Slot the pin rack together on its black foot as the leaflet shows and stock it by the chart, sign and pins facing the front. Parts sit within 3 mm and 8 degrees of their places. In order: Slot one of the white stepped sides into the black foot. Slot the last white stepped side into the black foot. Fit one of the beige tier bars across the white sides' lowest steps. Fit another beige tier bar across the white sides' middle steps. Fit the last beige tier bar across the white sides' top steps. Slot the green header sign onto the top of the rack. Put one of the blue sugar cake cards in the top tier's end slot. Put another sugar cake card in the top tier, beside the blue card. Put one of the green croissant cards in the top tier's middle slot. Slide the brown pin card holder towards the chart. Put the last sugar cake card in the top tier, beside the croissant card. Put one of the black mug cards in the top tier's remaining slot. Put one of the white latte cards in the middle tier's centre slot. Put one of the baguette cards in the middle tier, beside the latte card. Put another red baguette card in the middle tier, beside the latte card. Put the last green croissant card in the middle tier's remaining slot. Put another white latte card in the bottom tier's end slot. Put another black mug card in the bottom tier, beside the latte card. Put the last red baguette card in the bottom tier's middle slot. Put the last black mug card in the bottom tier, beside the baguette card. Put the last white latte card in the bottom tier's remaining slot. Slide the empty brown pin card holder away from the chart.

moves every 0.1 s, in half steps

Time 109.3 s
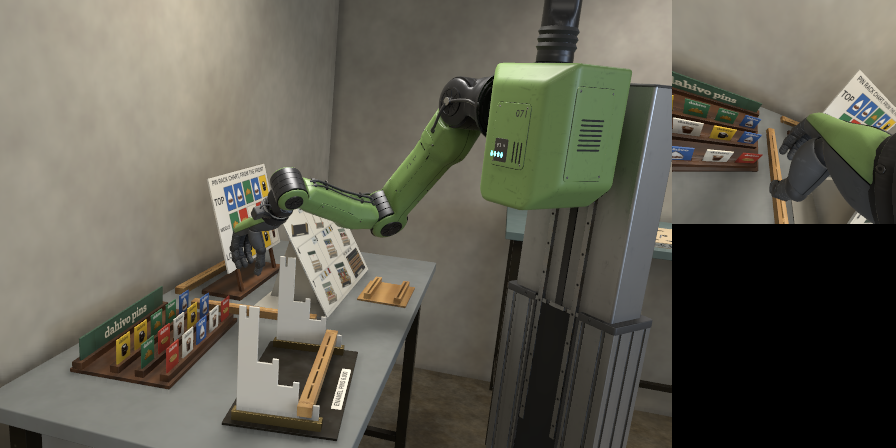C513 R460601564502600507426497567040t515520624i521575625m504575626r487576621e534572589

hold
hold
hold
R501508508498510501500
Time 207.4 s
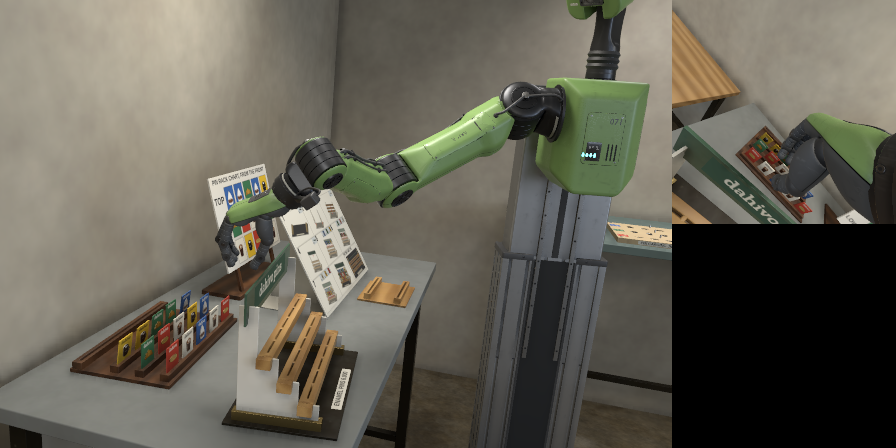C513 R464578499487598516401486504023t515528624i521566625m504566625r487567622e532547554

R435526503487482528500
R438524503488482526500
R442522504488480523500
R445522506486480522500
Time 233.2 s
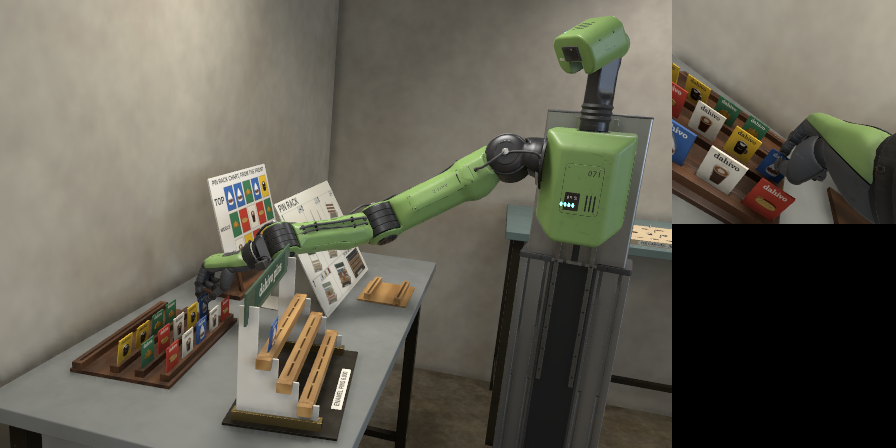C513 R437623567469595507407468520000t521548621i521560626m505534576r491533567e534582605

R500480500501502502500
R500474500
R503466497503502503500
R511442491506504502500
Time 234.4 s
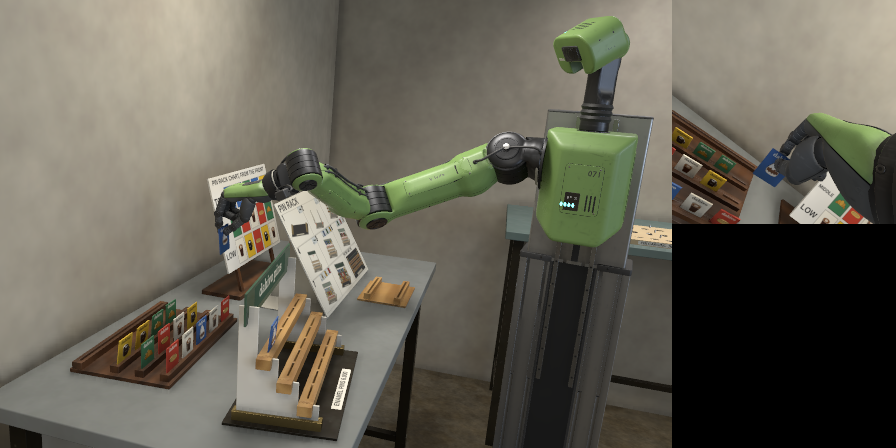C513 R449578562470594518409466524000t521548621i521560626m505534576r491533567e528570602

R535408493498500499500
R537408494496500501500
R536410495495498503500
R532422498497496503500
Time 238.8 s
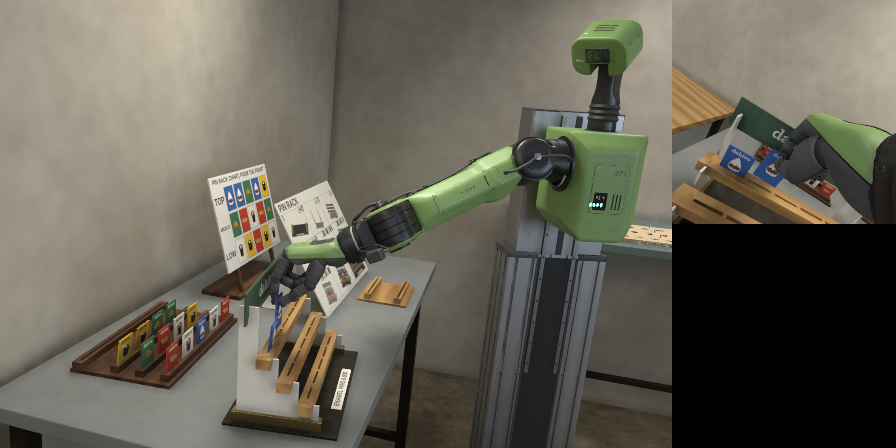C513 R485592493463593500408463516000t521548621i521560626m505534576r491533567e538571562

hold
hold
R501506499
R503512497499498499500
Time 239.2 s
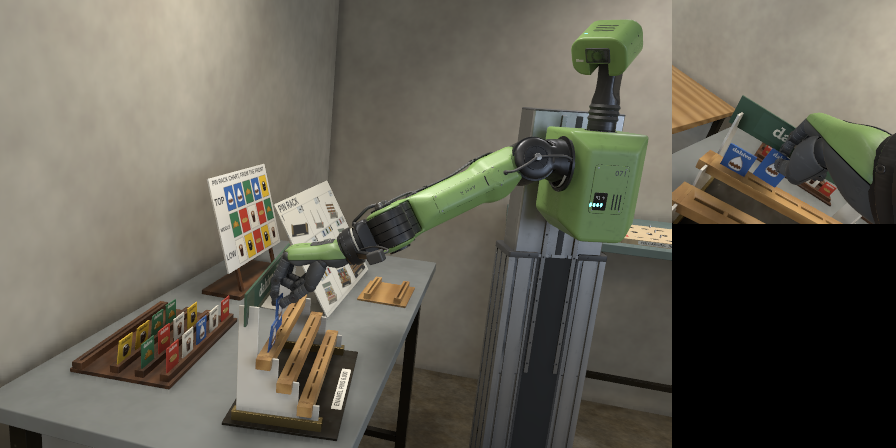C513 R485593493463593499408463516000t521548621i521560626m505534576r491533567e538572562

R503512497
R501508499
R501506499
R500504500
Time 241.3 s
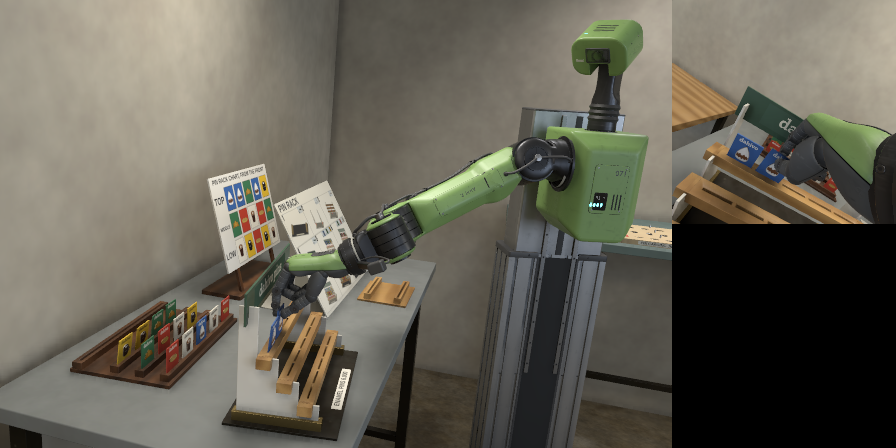C513 R486597493463593498408464516000t521548621i521560626m505534576r491533567e538573563

hold
Rt501494502i500508500
Rt502491504
Rt503488504i499508499
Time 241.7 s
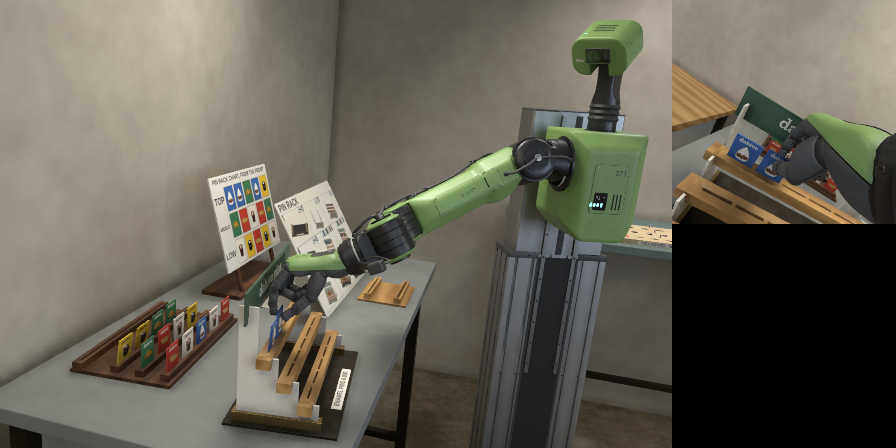C513 R486597493463593498408464516000t522542624i521567625m505534576r491533567e538573563

Rt500496502i500504500
Rt498501500i500501500
Rt497503499i500499500
Ri500498500
hold
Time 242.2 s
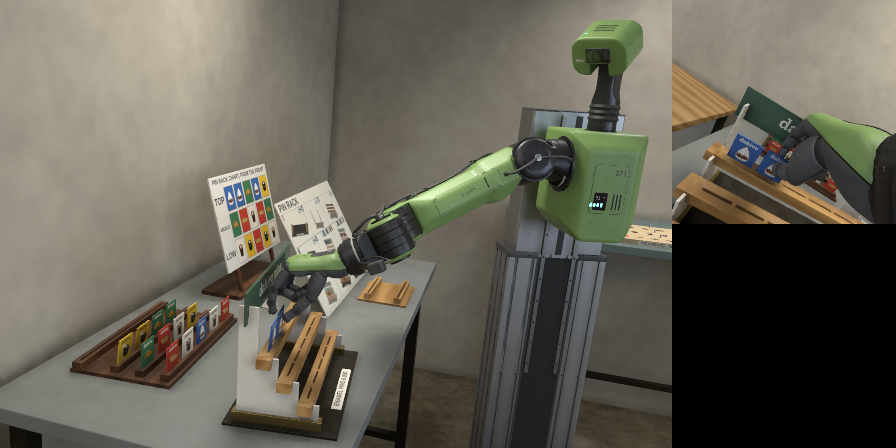C513 R486597493463593498408464516000t520541624i521567625m505534576r491533567e538573563

hold
hold
R500488500
R501476499503500500500
R501468499
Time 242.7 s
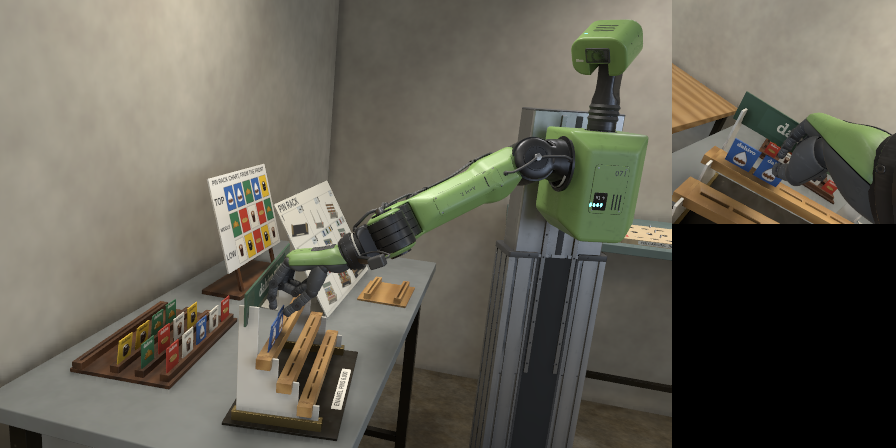C513 R486594493463593499408464515000t520541624i521567625m505534576r491533567e538573562

R501462499
R501438499
R500418500
R500418503500500500500e491470486
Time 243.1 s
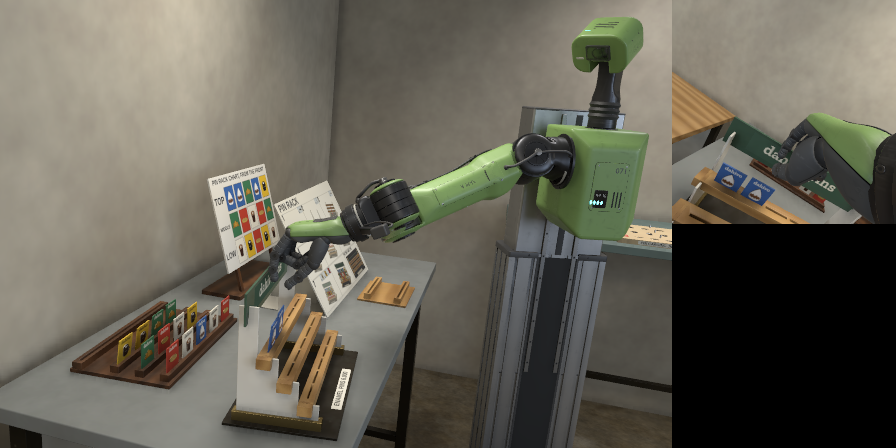C513 R485579492463593499408463516000t520541624i521567625m505534576r491533567e537567560

R501434504
R500464503500500500500
hold
hold
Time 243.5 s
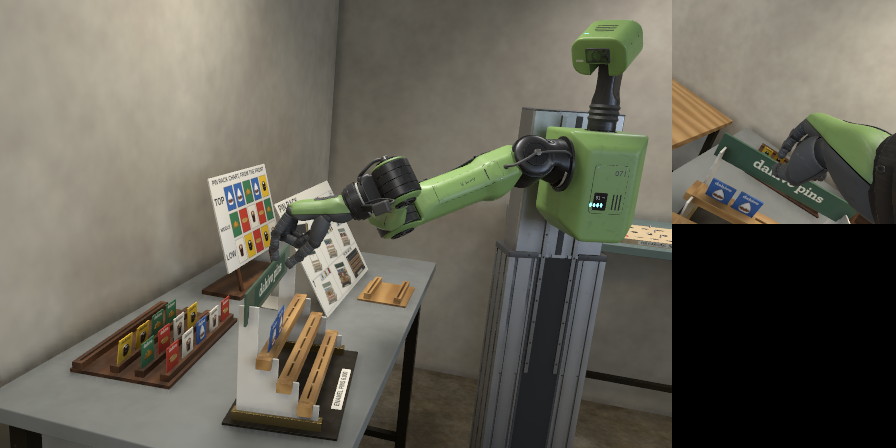C513 R485573493463593499408463516000t520541624i521567625m505534576r491533567e536565558

hold
hold
B504500494
B510500482
B517499467
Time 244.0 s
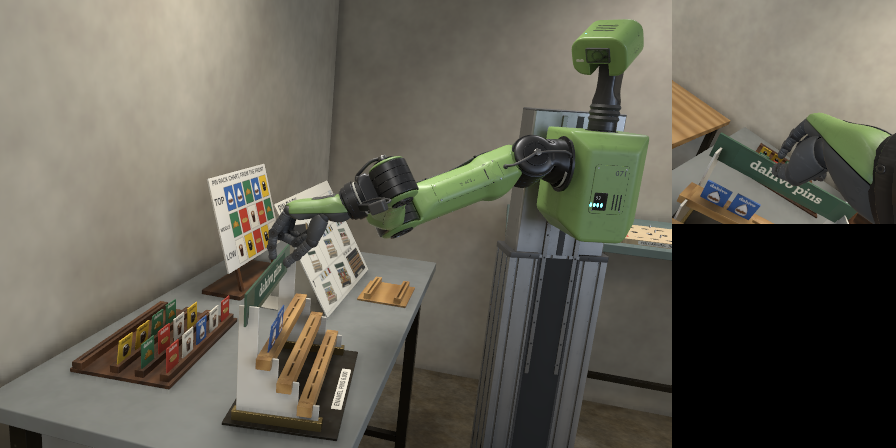C513 R483573495463593500409463518000t520541624i521567625m505534576r491533567e535565559

R499502499 B524499455
B530499446
B535498438
R500500500 B539498429
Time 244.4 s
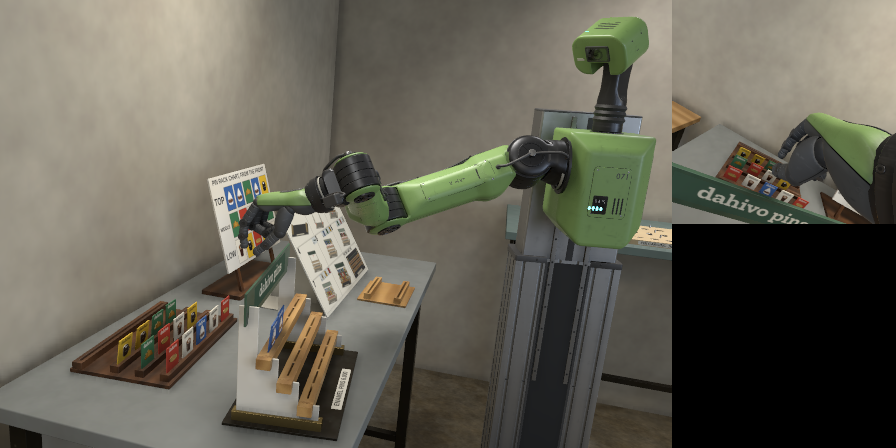C513 R468573511463593506413463532000t520541624i521567625m505534576r491533567e529565566

R499500502500500500500 B541497426
B542497424
B541497426
B539497429
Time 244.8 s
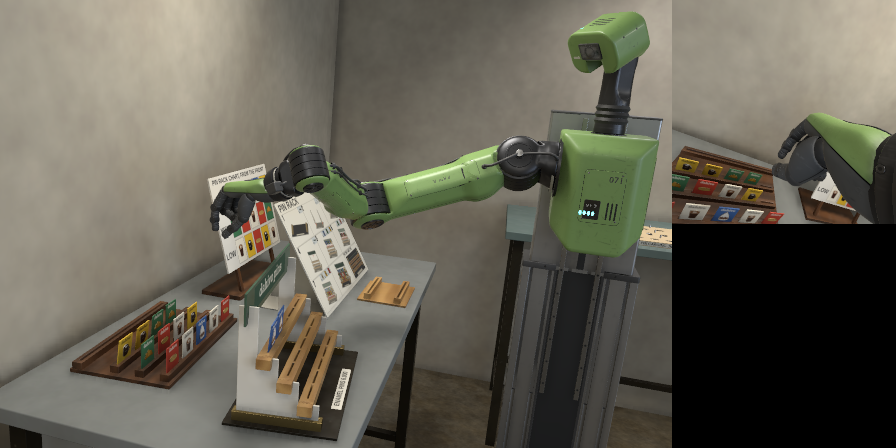C513 R450573537465593514422463551000t520541624i521567625m505534576r491533567e523565577

B536498434
B533498443
B527498451
B521499462
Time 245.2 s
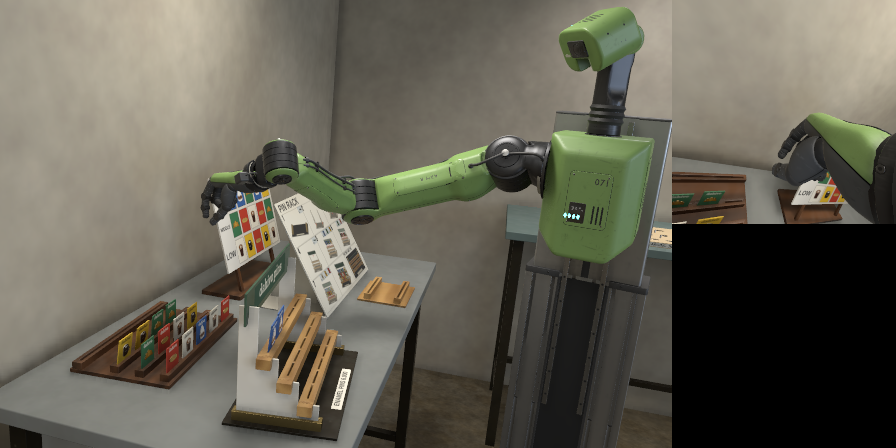C513 R440573561469593521433463564000t520541624i521567625m505534576r491533567e519565587

R504498501 B514499476
B507499489
R502498498
hold
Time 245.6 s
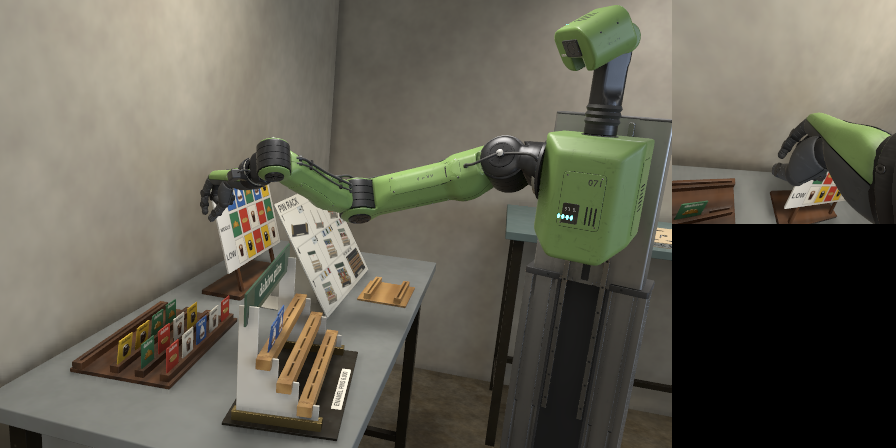C513 R439573566470593522436463567000t520541624i521567625m505534576r491533567e518565589

hold
hold
R489522492502492498500 B500500500
R478546487505484497500
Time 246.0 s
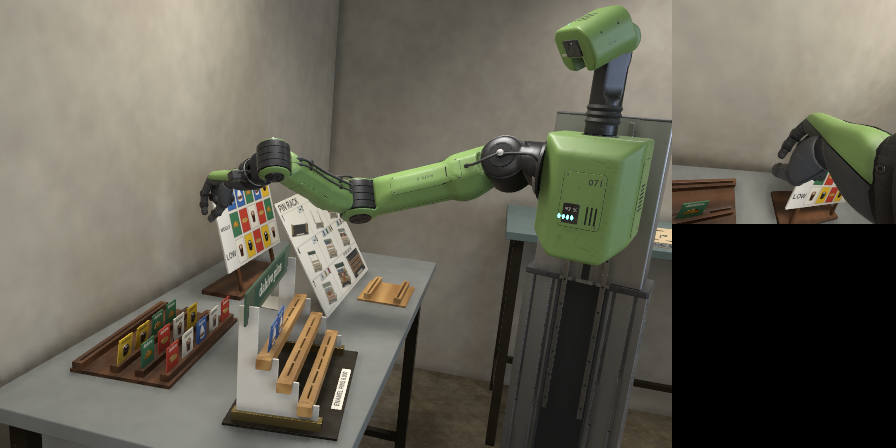C513 R438575566469593521434463566000t520541624i521567625m505534576r491533567e519566589

R470566484507478497500
R467574479507474497500
R467578477505472497500
R467578477504472499500
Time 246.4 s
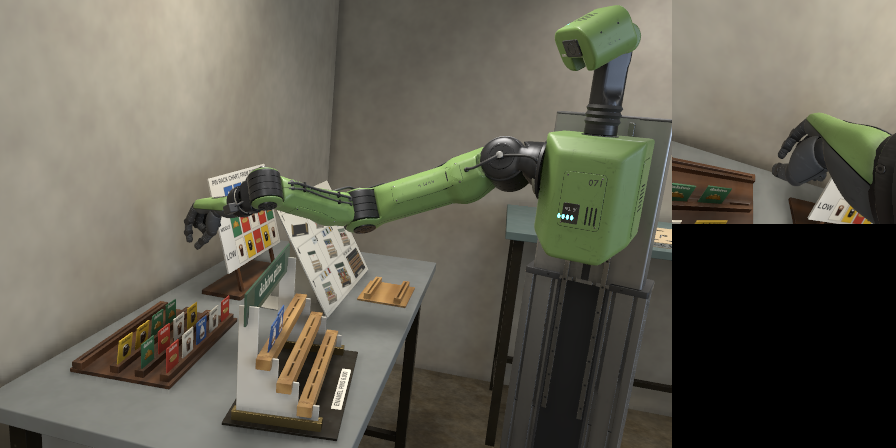C513 R431590562468593520422463551000t520541624i521567625m505534576r491533567e521571588

R471576480502470498500
R473572480502472500500
R475570480500472502500
R477566480500472502500
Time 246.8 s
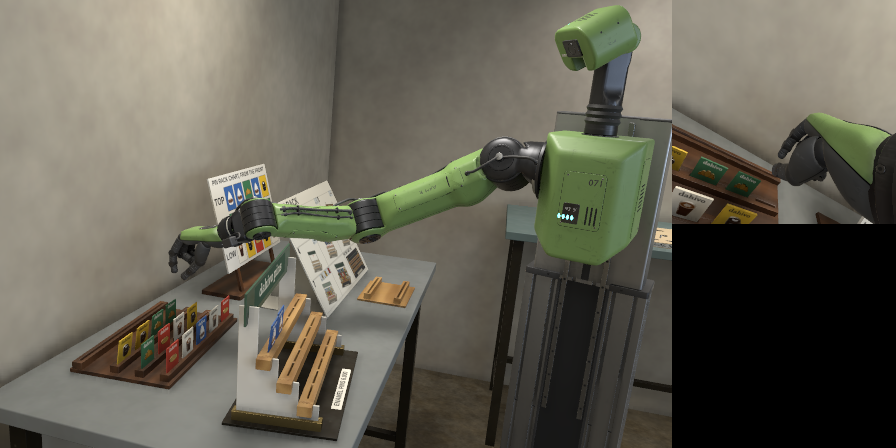C513 R425606557465593515413462533000t520541624i521567625m505534576r491533567e524577587

R482556483500476502500
R488542488500482502500
R495524493500490502500
hold
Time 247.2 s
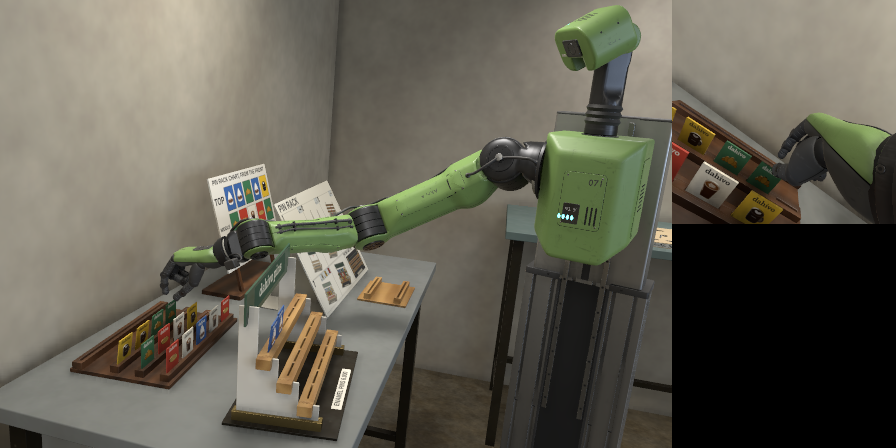C513 R422616555463592510410462521000t520541624i521567625m505534576r491533567e525580586

R500500500
hold
R498502500
R498514500498500500500
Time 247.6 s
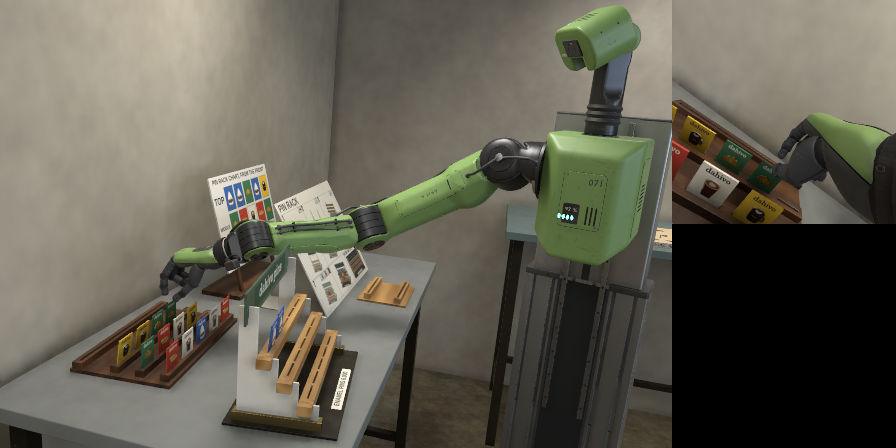C513 R422616555463592509410461520000t520541624i521567625m505534576r491533567e525580586

R498528500498498498500
R500532502498498498500
R500526500498498498500
R500516500
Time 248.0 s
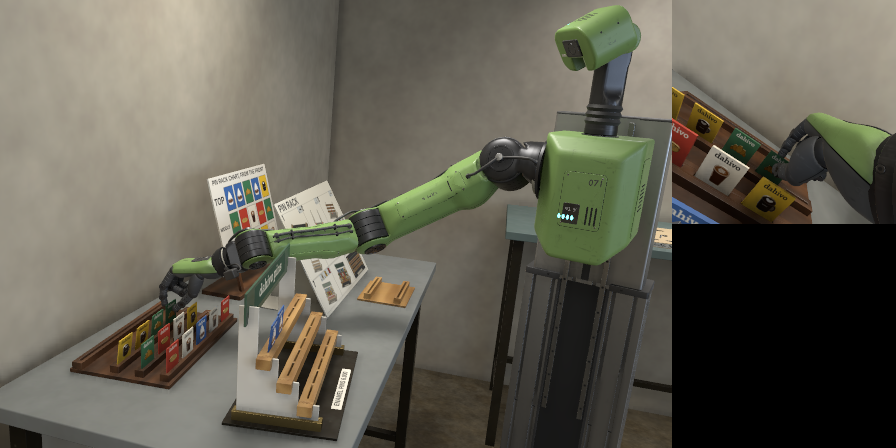C513 R421623555464593507409464519000t520541624i521567625m505534576r491533567e526582584

hold
hold
R502498500
hold
hold
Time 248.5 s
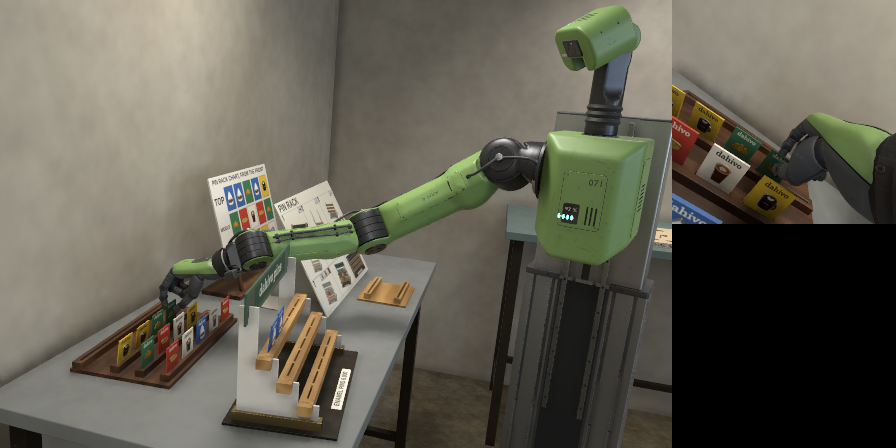C513 R422623555464593507409463519000t520541624i521567625m505534576r491533567e526582584

hold
hold
Rt501507497i500492500
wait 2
Rt500503499
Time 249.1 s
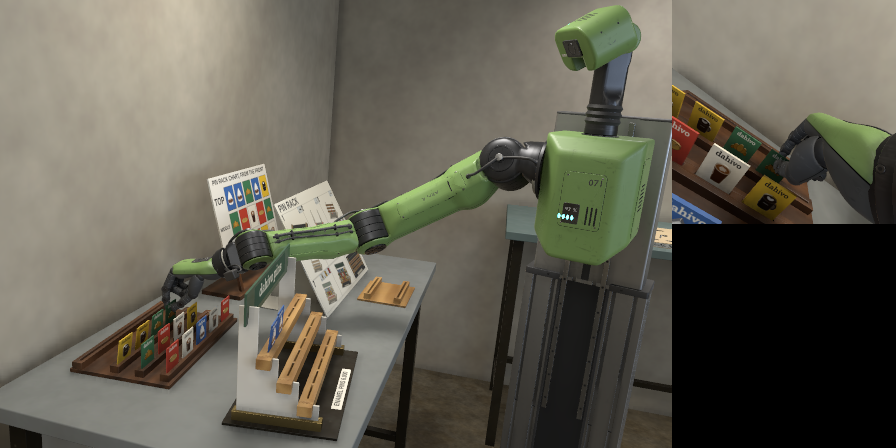C513 R422623555464593507409463519000t521546622i521561626m505534576r491533567e526582584

Rt500504499i500497500
Rt499506499i501495500
Rt499507498i501494499
R500500500t499507497i500493498
